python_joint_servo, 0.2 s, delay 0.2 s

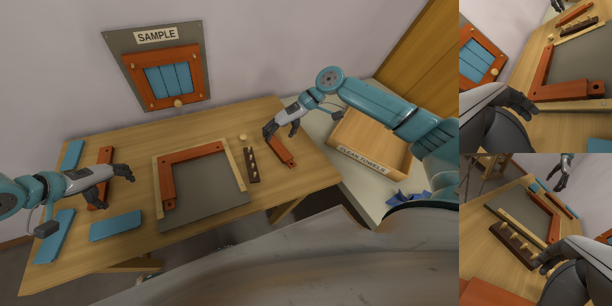R joints 40 63 -38 94 101 -74 -65, 429 -324 944, 0 0 -100, 16 99 0, 71, tips 15 4 124, 22 90 126, 4 90 125. L joints 19 54 -22 129 61 -70 -1, 390 216 959, 0 -1 -100, -69 73 -1, 75, tips 15 -2 124, 21 -92 126, 4 -92 125. Torso joints 357. Base. Camera 119 -24 1401, 54 -19 -82, -33 -94 0
right.servo_j([0.695, 1.100, -0.665, 1.646, 1.769, -1.294, -1.134])
right.gripper.move(0.071)
right.move_thumb(0.015, 0.004, 0.124)
right.move_index(0.022, 0.090, 0.126)
right.move_middle(0.004, 0.090, 0.125)
left.servo_j([0.333, 0.944, -0.378, 2.247, 1.061, -1.229, -0.024])
left.gripper.move(0.075)
left.move_thumb(0.015, -0.002, 0.124)
left.move_index(0.021, -0.092, 0.126)
left.move_middle(0.004, -0.092, 0.125)
torso.move(0.357)
base.move(0.000, 0.000, 0.000)

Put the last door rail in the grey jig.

right.servo_j([0.755, 1.024, -0.694, 1.488, 1.791, -1.484, -1.434])
right.move_index(0.021, 0.090, 0.126)
left.servo_j([0.338, 0.939, -0.317, 2.210, 0.920, -1.275, 0.223])
left.move_middle(0.003, -0.092, 0.125)
